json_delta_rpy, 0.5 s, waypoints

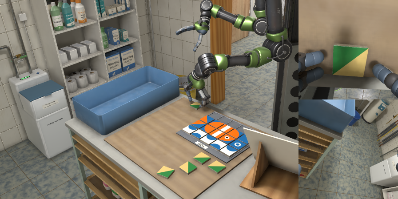R 445 -162 196, 73 46 -50, 68 -45 57, 126, tips 0 -75 146, 12 74 147, -12 74 147. L 377 284 32, 1 -1 -100, 76 -66 1, 62, tips 0 40 139, 12 -39 140, -12 -39 140. Base. Camera 306 1659 815, 19 -86 -48, -98 -16 -10

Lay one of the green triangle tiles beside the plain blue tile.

{"right": {"position": {"x": 0.0, "y": -0.2, "z": 0.0}, "thumb": {"thumb_x": 0.0, "thumb_y": 0.1, "thumb_z": 0.0}, "index": {"index_x": 0.0, "index_y": -0.2, "index_z": 0.1}, "middle": {"middle_x": 0.0, "middle_y": -0.1, "middle_z": 0.1}}, "left": {"position": {"x": 0.1, "y": -0.7, "z": -12.4}, "rotation": {"roll": -0.1, "pitch": -0.3, "yaw": 0.0}, "grip": 0.31, "thumb": {"thumb_x": 0.0, "thumb_y": -12.7, "thumb_z": -9.1}, "index": {"index_x": 0.0, "index_y": 12.7, "index_z": -9.1}, "middle": {"middle_x": 0.0, "middle_y": 12.7, "middle_z": -9.1}}}
